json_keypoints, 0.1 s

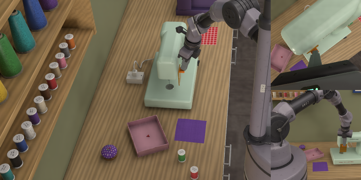R 480 447 1039, 11 25 -96, 91 -42 0, 0. Camera -1031 218 2380, 69 22 -69, 19 -97 -11
{"arm": {"points": [466.8, 416.7, 1154.4, 471.0, 450.8, 1039.0, 489.2, 442.5, 1038.9]}}

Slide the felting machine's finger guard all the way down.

{"arm": {"points": [466.6, 416.1, 1138.3, 471.0, 450.5, 1023.0, 489.1, 442.1, 1022.9]}}
